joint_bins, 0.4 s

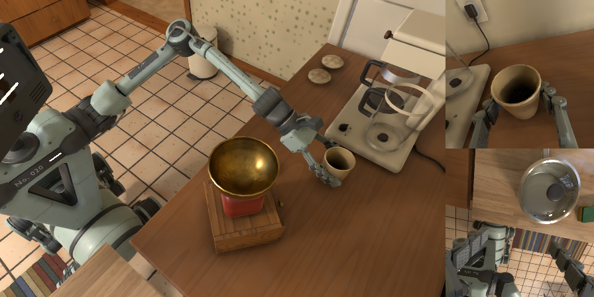R joints 163 25 -137 71 -32 110 -152, 467 -215 1115, 0 0 -100, 0 -100 0, 116. L joints -33 122 31 87 -97 32 -141, 742 466 938, 86 9 -50, 10 -99 -1, 63. Torso joints 163. Camera 765 -1 1537, -39 46 -80, 78 63 -2

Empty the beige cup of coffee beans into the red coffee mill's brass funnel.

128 128 128 128 128 128 128 255 129 129 129 127 131 130 125 107 128
